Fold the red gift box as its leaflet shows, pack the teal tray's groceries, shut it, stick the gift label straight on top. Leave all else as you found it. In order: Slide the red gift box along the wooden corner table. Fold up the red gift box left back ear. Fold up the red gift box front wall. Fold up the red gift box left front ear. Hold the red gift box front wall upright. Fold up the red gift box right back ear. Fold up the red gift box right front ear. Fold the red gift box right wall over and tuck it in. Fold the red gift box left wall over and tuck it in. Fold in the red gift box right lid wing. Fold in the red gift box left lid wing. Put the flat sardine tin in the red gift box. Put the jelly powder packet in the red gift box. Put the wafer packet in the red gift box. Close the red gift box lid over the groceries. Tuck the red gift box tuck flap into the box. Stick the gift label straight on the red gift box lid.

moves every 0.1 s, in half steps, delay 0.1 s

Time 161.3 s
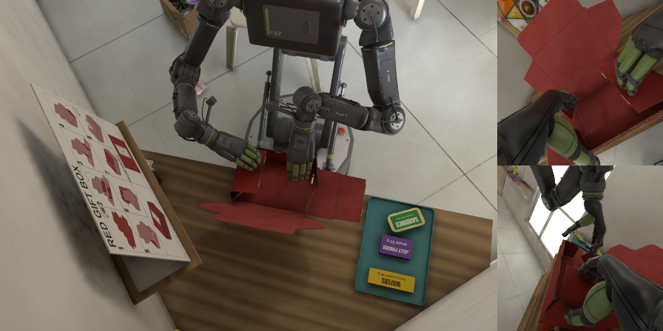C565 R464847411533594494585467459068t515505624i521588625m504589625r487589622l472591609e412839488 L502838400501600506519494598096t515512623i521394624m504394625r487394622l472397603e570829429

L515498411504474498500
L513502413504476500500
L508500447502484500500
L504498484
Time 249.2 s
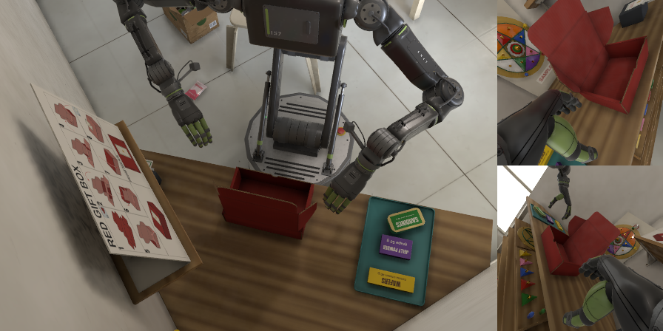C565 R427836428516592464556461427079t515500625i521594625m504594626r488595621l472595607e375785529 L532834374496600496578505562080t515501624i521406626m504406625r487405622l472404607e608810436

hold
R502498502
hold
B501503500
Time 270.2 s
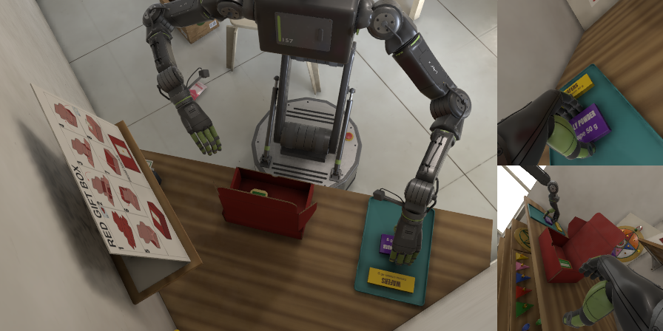C565 R436836420516592464556461427079t515500625i521594625m504594626r488595621l472595607e393814525 L572863340500600500525500597059t516494625i521418626m504423626r487424622l472410609e614817431

Lt500501500i500504500r500499500
Lt500502500i500505500
Li500505500
Li500506500
Lt500501500i500506500
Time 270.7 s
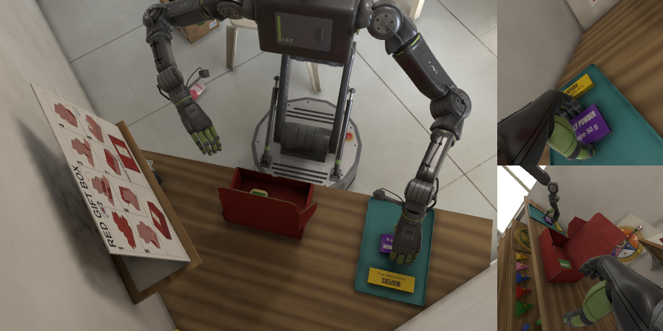C565 R436836420516592464556461427079t515500625i521594625m504594626r488595621l472595607e393814525 L572863340500600500525500597058t515497625i521424626m504423626r487423622l472410609e614817431

Li500502500m500501500r500501500
Lt500495500i500502499m500502499
Lt500491500i500503499m500503499r500502500
hold
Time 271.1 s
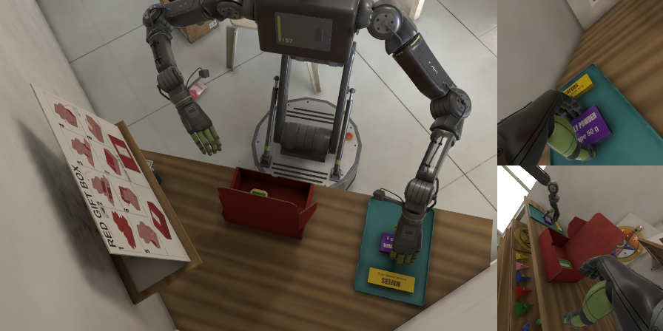C565 R436836420516592464556461427079t515500625i521594625m504594626r488595621l472595607e393814525 L572864340500600500525500597056t515497625i521426626m504424625r487424622l472410609e614817431

Li500506499m500502500
Li500507499m500503500r500502500
Lt501493500
hold
Lr500502499
hold
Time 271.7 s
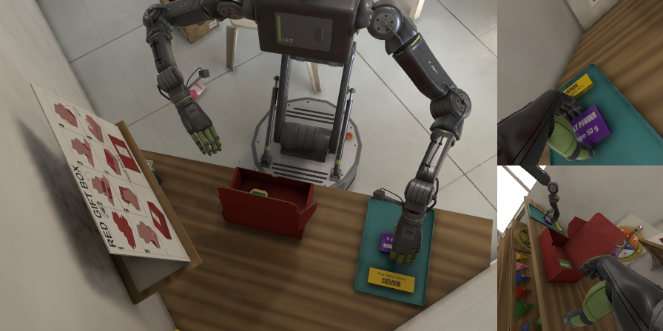C565 R436836420516592464556461427079t515500625i521594625m504594626r488595621l472595607e393814525 L572864340500600500525500597054t515496625i521427625m504426625r487426622l472410609e614817431

hold
L498496504
Lt500492500r500500501
L500498502
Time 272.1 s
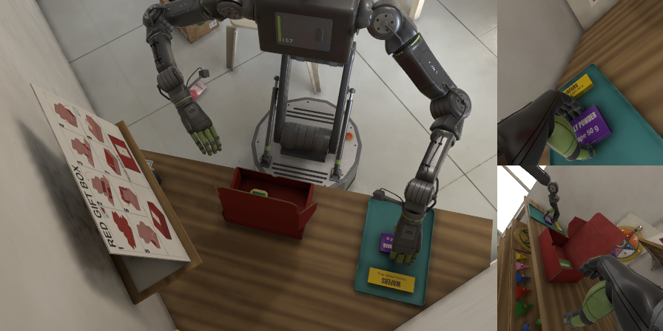C565 R436836420516592464556461427079t515500625i521594625m504594626r488595621l472595607e393814525 L572863340500600500525500597054t516496625i521427625m504427625r487427621l472410609e614817431

hold
Lr500502499
L500488502
L500474502
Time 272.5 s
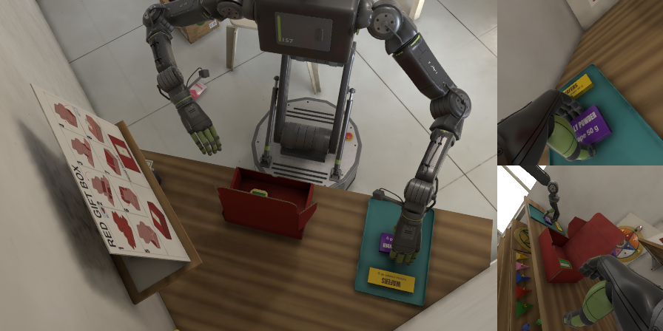C565 R436836420516592464556461427079t515500625i521594625m504594626r488595621l472595607e393814525 L572863340500600500525500597054t516496624i521427625m504427625r487427622l472410609e615817431

L500456502
L500442502
L493438511
L479440528
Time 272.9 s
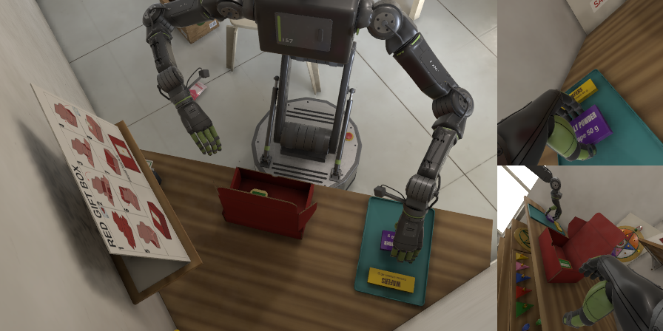C565 R436836420516592464556461427079t515500625i521594625m504594626r488595621l472595607e393814525 L572854340500600500525500597054t516496624i521427625m504427625r487427621l472410609e616813430

L461448546
L445456563
L434464573
L430470575t499492500r501500500
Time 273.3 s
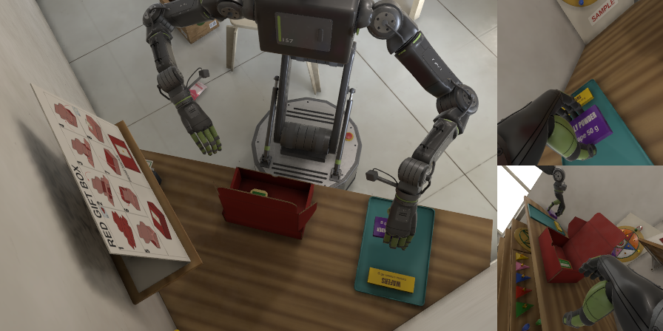C565 R436836420516592464556461427079t515500625i521594625m504594626r488595621l472595607e393814525 L562843351500600500525501597054t516496624i521427625m504427625r487427621l472410609e618812431

L426476573500502500500
L424480572
L420484568502502500500
L419484566
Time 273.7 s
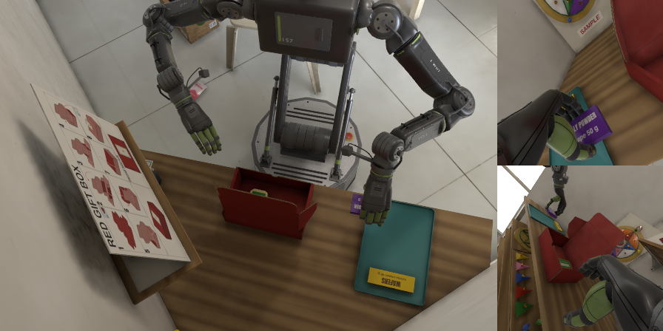C565 R436836420516592464556461427079t515500625i521594625m504594626r488595621l472595607e393814525 L546839367500600499526501597054t515496624i521427625m504427625r488427621l472410609e613816429

L413488559e445518468
L410492551
L405494540
L401498528500502500500
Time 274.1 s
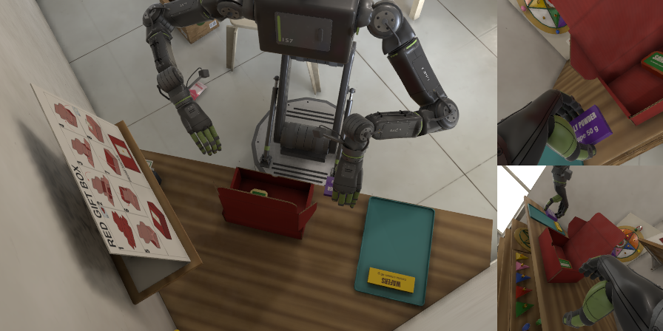C565 R436836420516592464556461427079t515500625i521594625m504594626r488595621l472595607e393814525 L527837379500600500526500597054t515496624i521427625m504427625r488427621l472410609e598820422

L396500515
L397500507t501492500r499500500
L403502500
L414504493500502502500
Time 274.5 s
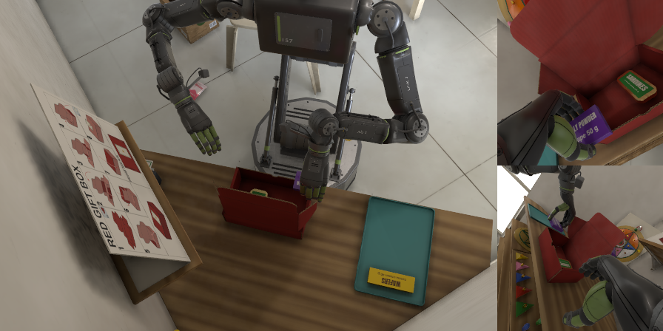C565 R436836420516592464556461427079t515500625i521594625m504594626r488595621l472595607e393814525 L504837382501600500527500596054t515496624i521427625m504427625r488427622l472410609e577822416

L435506485500502502500
L462512480
L479526472
L483546466e490504501
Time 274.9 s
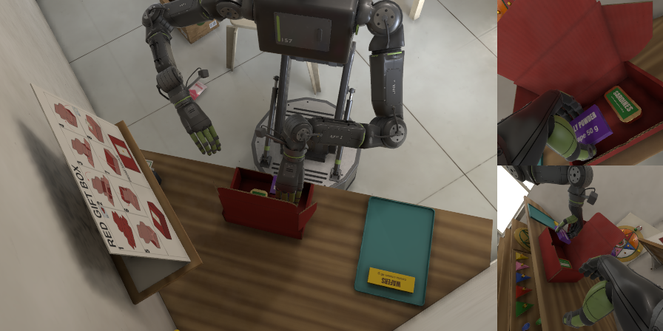C565 R435836421516592464556461427079t515500625i521594625m504594626r488595621l472595607e393814525 L491840378500600500528500596054t515496624i521427625m504427625r487427622l472410609e568822415

L487558468e493508505
L491560475e497514510
L495558487
L500558498
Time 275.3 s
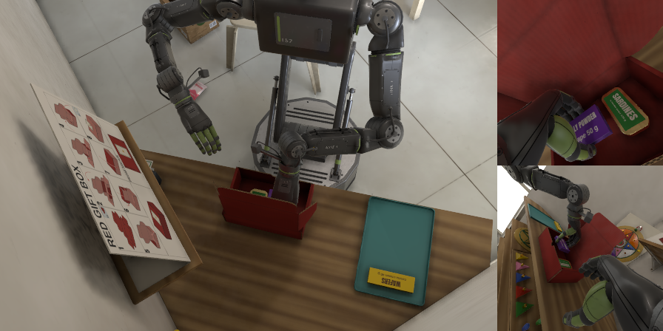C565 R436836420516592464556461427079t515500625i521594625m504594626r488595621l472595607e393814525 L488853372500600500528500596054t515496624i521427625m504427625r487427622l472410609e567825417

L504548502
L504536502
L502520500
hold
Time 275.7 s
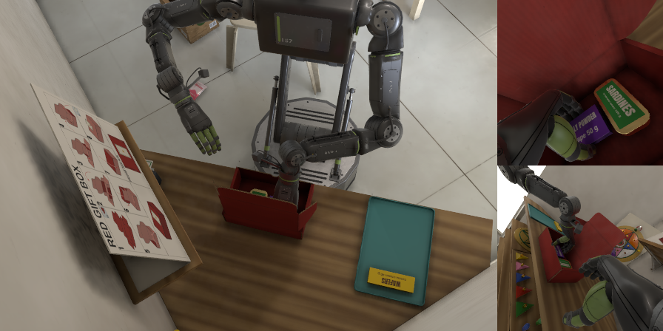C565 R436836421516592464556461427079t515500625i521594625m504594626r488595621l472595607e393814525 L488863371500600500528500596054t515496624i521427625m504427625r487427622l472410609e567828420

L502500502
hold
hold
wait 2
L504496500
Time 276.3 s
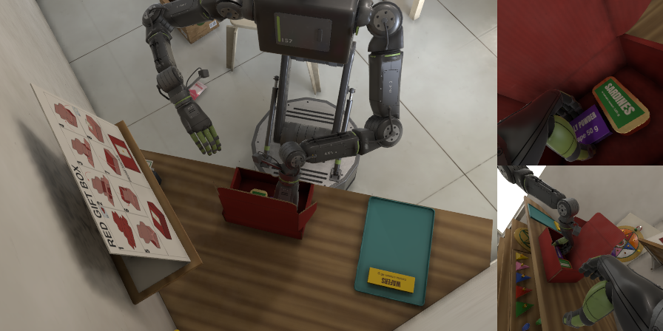C565 R436836420516592464556461427079t515500625i521594625m504594626r488595621l472595607e393814525 L488863372500600500528500596054t515496624i521427625m504427625r487427622l472410609e568828420

hold
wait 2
L502500500
L502502502t501494500i500504499r500501500
L503502506t500498500i500501500m500501500r500501500
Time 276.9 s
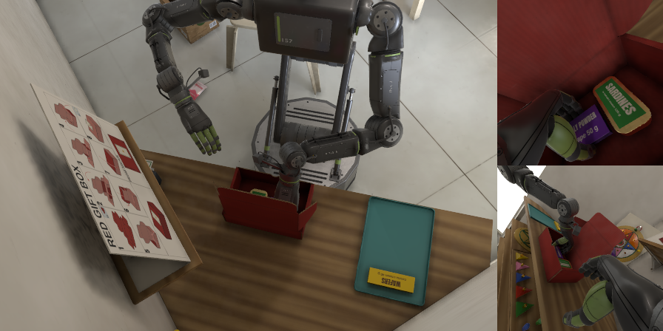C565 R436836420516592464556461427079t515500625i521594625m504594626r488595621l472595607e393814525 L488864371500600500528500596054t515496624i521427625m504427625r487427622l472410609e568828420

L505498511t500501500i500499500m500499500r500499500l500499500
L507496513t500503500i500497500m500496500r500496500l500497499
L505488511t500505500i500495500m500494500r500494500l500495498
L503460506t500505500i500485500m500487500r500487500l500497499
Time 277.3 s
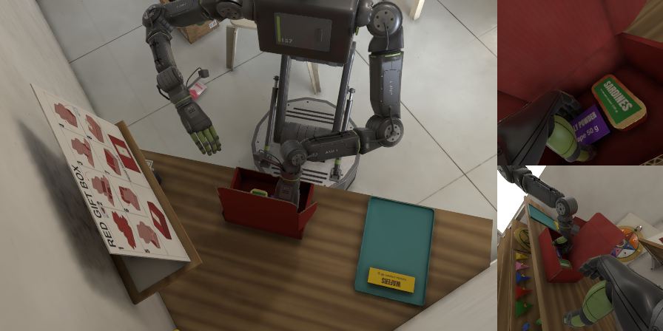C565 R436836420516592464556461427079t515500625i521594625m504594626r488595621l472595607e393814525 L489863374500600500528500596060t516499624i521424625m504423625r487423622l472407608e569829420

L504430504t499500500i500488500m500490500l500501500
L505420509t500494500i500493500l500504502
L510426519t500492500e500474480
L518432536
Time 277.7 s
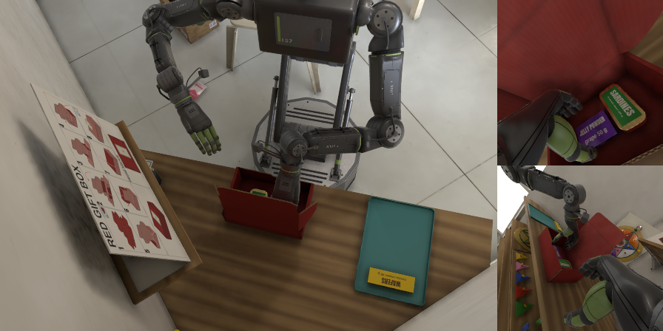C565 R436836420516592464556461427079t515500625i521594625m504594626r488595621l472595607e393814525 L489848376500600500528500596068t515496624i521413626m504413625r487413622l472410609e568824417

L527440545t500495500i500503500m500502500r500502500l500503501
L538456542t500495500i500502500l500503500
L551474533t500497500i500502500
L572486522t500495500i500501500m500501500
